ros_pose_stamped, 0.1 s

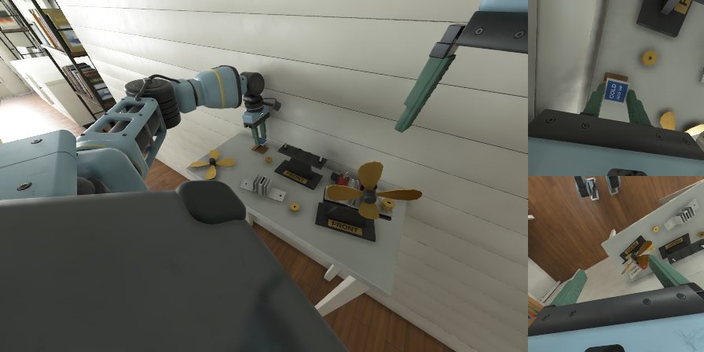R 428 56 1162, 0 0 -100, 0 100 0, 110. L 543 567 855, 7 -15 -99, -93 -36 -1, 39. Base. Head 53 45. Camera 180 65 1261, 43 56 -71, 80 -60 0
right_pose: {position: {x: 0.4284, y: 0.0559, z: 1.1618}, orientation: {x: 0.000, y: 1.000, z: 0.000, w: 0.000}}
right_gripper: {position: 0.1100}
left_pose: {position: {x: 0.5433, y: 0.5665, z: 0.8552}, orientation: {x: 0.821, y: -0.565, z: 0.071, w: 0.044}}
left_gripper: {position: 0.0387}
base: {forward: 0.0000, left: 0.0000, turn_left: 0.000}
head: {pan: 0.921, tilt: 0.788}

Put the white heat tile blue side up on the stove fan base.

right_pose: {position: {x: 0.4285, y: 0.0557, z: 1.1619}, orientation: {x: 0.000, y: 1.000, z: 0.001, w: 0.001}}
left_pose: {position: {x: 0.5465, y: 0.5340, z: 0.8972}, orientation: {x: 0.819, y: -0.569, z: 0.066, w: 0.045}}
left_gripper: {position: 0.0283}
